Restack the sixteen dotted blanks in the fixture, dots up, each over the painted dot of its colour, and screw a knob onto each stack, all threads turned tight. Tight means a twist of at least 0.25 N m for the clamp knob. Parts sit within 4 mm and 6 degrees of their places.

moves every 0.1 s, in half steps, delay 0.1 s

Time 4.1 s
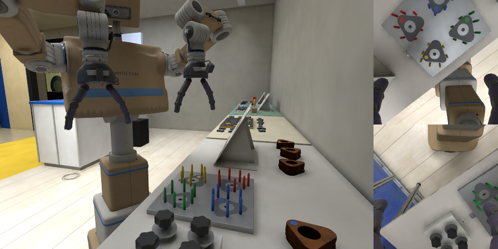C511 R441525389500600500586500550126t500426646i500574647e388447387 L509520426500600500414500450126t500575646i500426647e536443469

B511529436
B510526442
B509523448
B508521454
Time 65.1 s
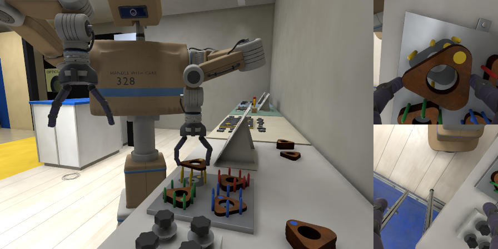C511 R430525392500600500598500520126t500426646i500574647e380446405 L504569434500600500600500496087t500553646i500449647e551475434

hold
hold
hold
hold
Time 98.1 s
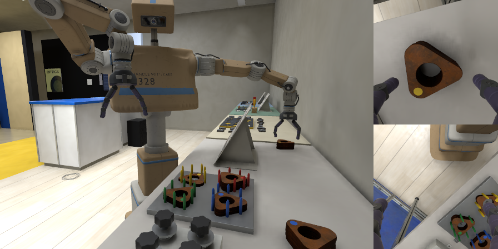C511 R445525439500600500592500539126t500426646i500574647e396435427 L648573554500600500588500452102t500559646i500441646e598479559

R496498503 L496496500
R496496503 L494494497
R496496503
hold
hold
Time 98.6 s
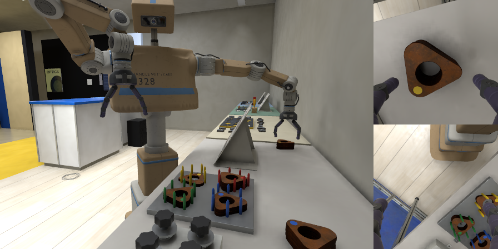C511 R445525439500600500592500539126t500426646i500574647e396435427 L648573553500600500588500452102t500559646i500441646e598479559

hold
L493512505
L493528507
L493532505
L496526503t500493500i500507500
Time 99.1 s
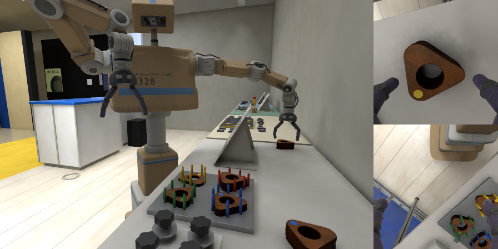C511 R445525439500600500592500539126t500426646i500574647e396435427 L648578554499600500588501452102t500559646i500441646e598481558

L496516503t500487500i500513500
L496506501
Lt500502500i500501500
Lt500496501i500511501
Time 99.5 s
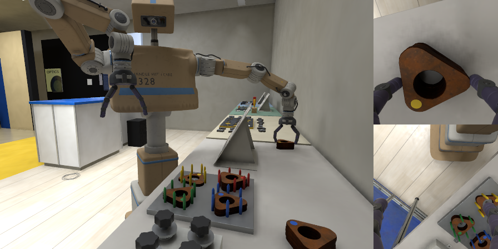C511 R445525439500600500592500539126t500426646i500574647e396435427 L648581554500600500588501452089t500553646i500448646e598482558

Lt500488501i500522500
Lt500481500i500527499
L498494498
L495478489500502500500t500478499i500529497
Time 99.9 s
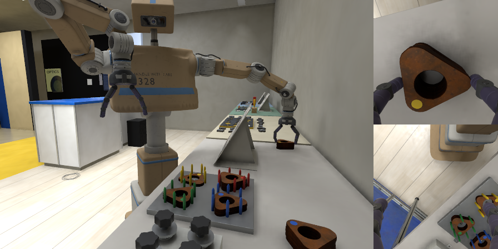C511 R445525439500600500592500539126t500426646i500574647e396435427 L647581554500600500588500452087t500553646i500450647e598482558

L491464473500506500500
L479464443500514500500
L469474411500522500500
L465480395500526500500
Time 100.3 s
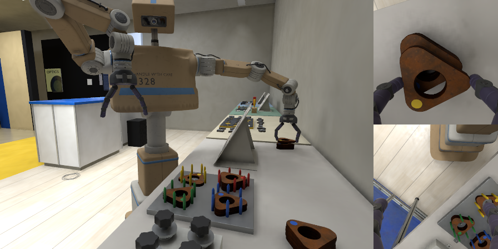C511 R445525439500600500592500539126t500426646i500574647e395435427 L645576545500600500584500446087t500553646i500450647e598479558

L462484386500528502500
L460486384500530502500
L458486386498532500500
L455486390498532500500
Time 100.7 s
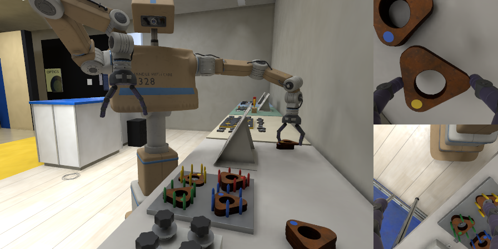C511 R445525439500600500592500539126t500426646i500574647e396435427 L638574521500600501571501429087t500553646i500450647e600478549

L455486392500532500500
L453486393500532502500
L451484393500532502500
L449484393498534500500
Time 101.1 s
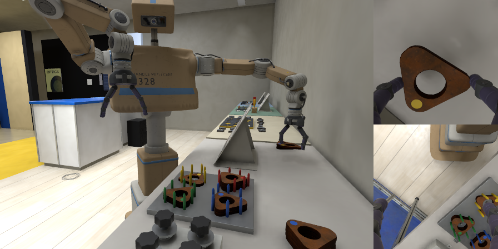C511 R445525439500600500592500539126t500426646i500574647e396435427 L629572498500600501552501415087t500553646i500450647e599477534

L447484395498534500500
L442486398500536500500
L440486402500536500500
L437486404498538500500
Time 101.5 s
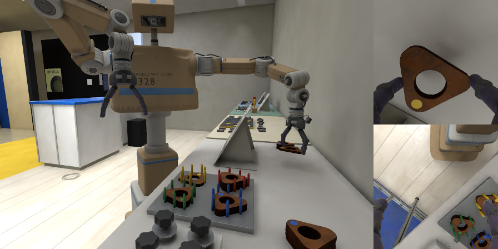C511 R445525439500600500592500539126t500426646i500574647e396435427 L618571475500600501528501404087t500553646i500450647e595477517

L435486409498538500500
L431486409500540500500
L428486412500540500500
L424486418498542500500
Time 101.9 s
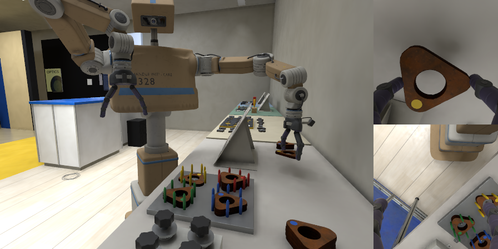C511 R445525439500600500592500539126t500426646i500574647e396435427 L604569456499600501500501400087t500553646i500450647e585476500

L419486421498544500500
L416486429500544500500
L413488435500544500500
L407488440498546500500
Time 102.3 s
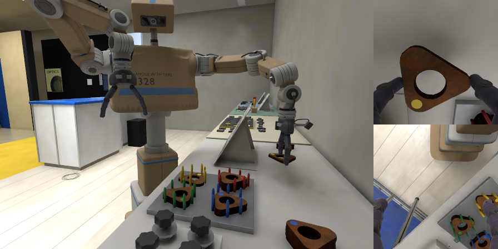C511 R445525439500600500592500539126t500426646i500574647e396435427 L588567439499600500469500405087t500553646i500450647e572476486

L402490449498548500500
L402492460500548500500
L398494465500550500500
L396496475500548500500
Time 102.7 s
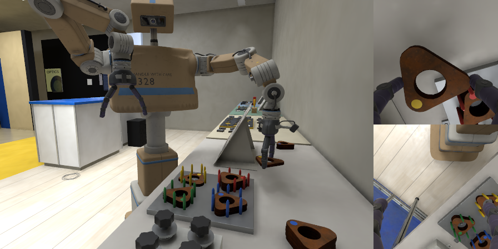C511 R445525439500600500592500539126t500426646i500574647e396435427 L567566428499600500438500422087t500553646i500450647e559475478

L393500485500548500500
L394500493498548500500
L395500503498546500500
L392500511500546502500
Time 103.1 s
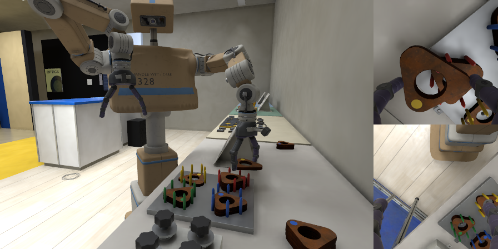C511 R445525439500600500592500539126t500426646i500574647e396435427 L545567424500600500414500449087t500553646i500450647e549474474

L391500519500546502500
L394500525500544500500
L395500531500542500500
L405500535500538502500
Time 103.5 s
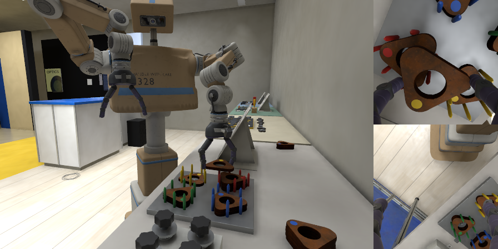C511 R445525439500600500592500539126t500426646i500574647e396435427 L522568427500600500402500480087t500553646i500450647e541472472

L415500536500536502500
L438498529500526500500
L455498521500518500500
L478496513
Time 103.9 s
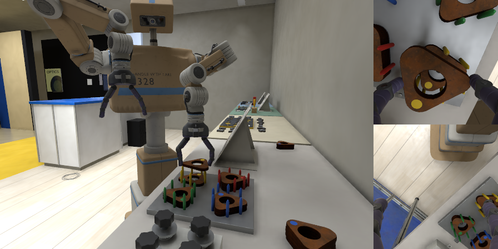C511 R445525439500600500592500539126t500426646i500574647e396435427 L506569433500600500400500503087t500553646i500450647e534472471

hold
hold
hold
hold
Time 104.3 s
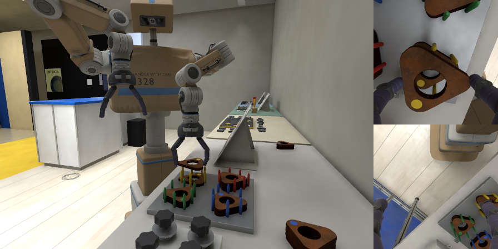C511 R445525439500600500592500539126t500426646i500574647e396435427 L504569434500600500400500505087t500553646i500450647e534471471

hold
L501496504
L503496506
L505496507
hold
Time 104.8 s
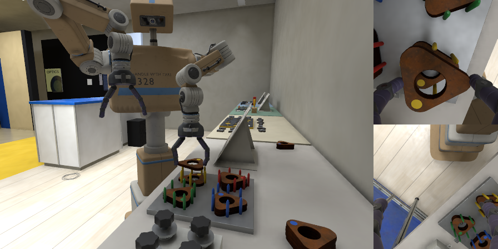C511 R445525439500600500592500539126t500426646i500574647e396435427 L504570435500600500400500505087t500553646i500450647e535471471

hold
hold
L501512504
L504526502
L502534502500498500500
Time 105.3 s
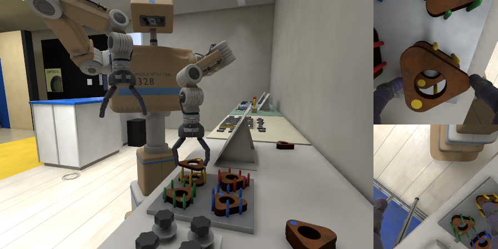C511 R445525439500600500592500539126t500426646i500574647e396435427 L505572435500600500400500505087t500553646i500450647e534474471

L501534504
L501534504e492542499
L501532504t500484500i500522499
L501520504t500495500i500508500
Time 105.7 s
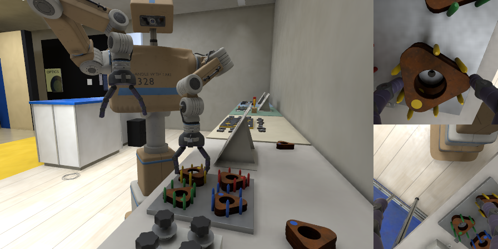C511 R445525439500600500592500539126t500426646i500574647e396435427 L505580435499600501400499504087t500553646i500450647e533481471

L502506502t500501500i500499500
Lt500503500i500497500
Lt500505500i500495500
Lt500506500i500492500
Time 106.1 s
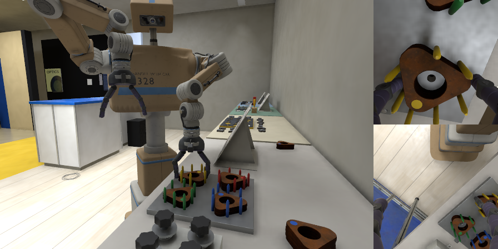C511 R445525439500600500592500539126t500426646i500574647e396435427 L505582435500600500400500504092t500556646i500447647e532482471

Lt500504500i500494500
hold
L500492504t500498500i500501500
L500470504
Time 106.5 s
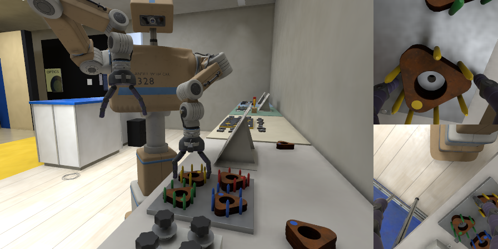C511 R445525439500600500592500539126t500426646i500574647e396435427 L505582434500600500400500504103t500560646i500441647e533482471

L504448502
L516434498500498500500
L533438492500494500500
L567458480502484500500
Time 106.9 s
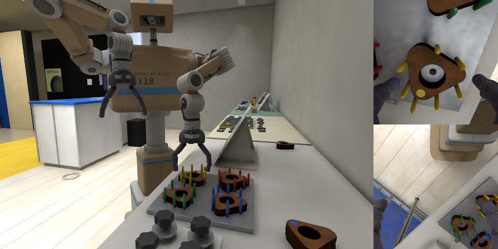C511 R445525439500600500592500539126t500426646i500574647e396435427 L507572434500600500400500503100t500558646i500442647e537474471

L598480472502476500500
L619492470500472500500
L624494475500472500500
L623494485500470500500
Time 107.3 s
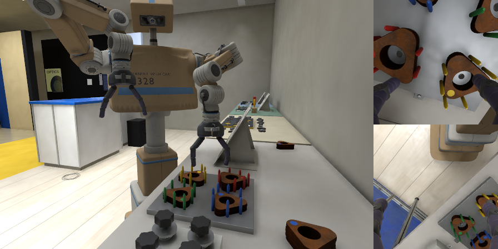C511 R445525439500600500592500539126t500426646i500574647e396435427 L528568427499600500401500485100t500558646i500442647e547473473

L620494495500470500500
L624494507500468498500
L625494518498466498500
L617496529498468500500
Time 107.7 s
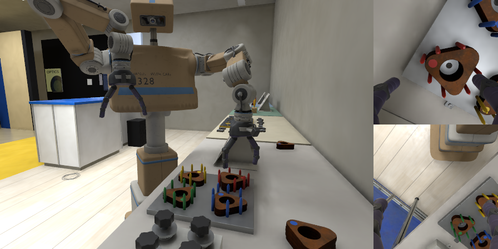C511 R445525439500600500592500539126t500426646i500574647e396435427 L553567426499600501407500463100t500558646i500442647e557474477

L618498541500466500500
L612500552500468498500
L607500562500468498500
L600500571500468500500
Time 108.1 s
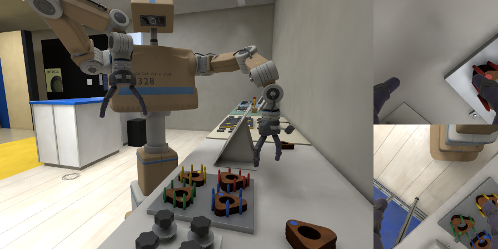C511 R445525439500600500592500539126t500426646i500574647e396435427 L578567434499600500418500442100t500558646i500442647e571474486

L597502583500468500500
L590504590500470498500
L581504593500472500500
L576504598500472500500
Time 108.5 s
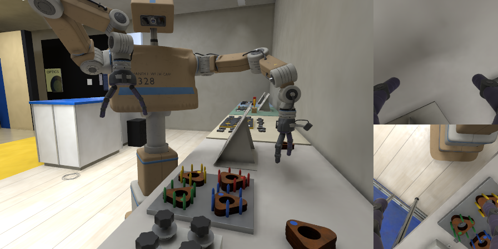C511 R445525439500600500592500539126t500426646i500574647e396435427 L599569451500600500434500425100t500558646i500442647e586473501

L574504604500472500500
L567504607502474500500
L563504613502476500500
L558504614500476498500
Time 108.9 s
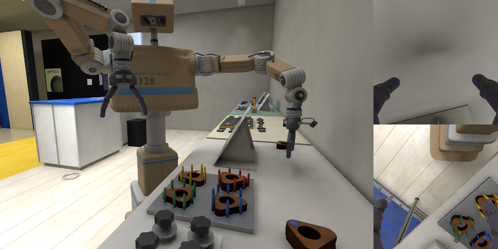C511 R445525439500600500592500539126t500426646i500574647e396435427 L615570473499600500450499414100t500558646i500442647e596473519

L556504616500476498500e525514588
L550504617500478500500
L548506619502478500500
L545504621500478500500
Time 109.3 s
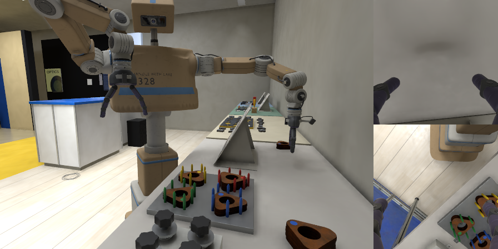C511 R445525439500600500592500539126t500426646i500574647e396435427 L627572497499600499465499406100t500558646i500442647e600475539

L542504618500480500500
L539504626500480500500
L537506624502480498500
L535504623502480498500
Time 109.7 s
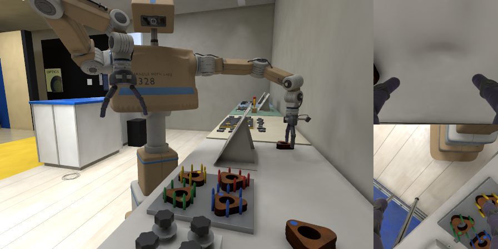C511 R445525439500600500592500539126t500426646i500574647e396435427 L636574523499600499480499402100t500558646i500442647e599477555

L533504621500482500500
L528504612500484500500
L523502604500484498500
L516500579500488498500
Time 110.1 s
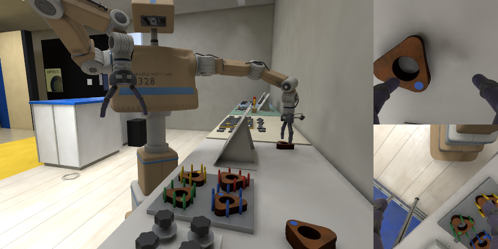C511 R445525439500600500592500539126t500426646i500574647e396435427 L644575548499600499493499400099t500558646i500442647e597478562

L511498558502492498500
L504498529
hold
hold
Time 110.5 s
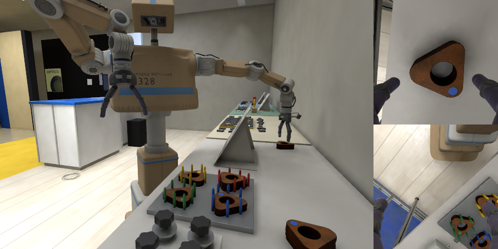C511 R445525439500600500592500539126t500426646i500574647e396435427 L646576558500600500498500400099t500558646i500442647e597479563

hold
hold
hold
L494494499
L492494499
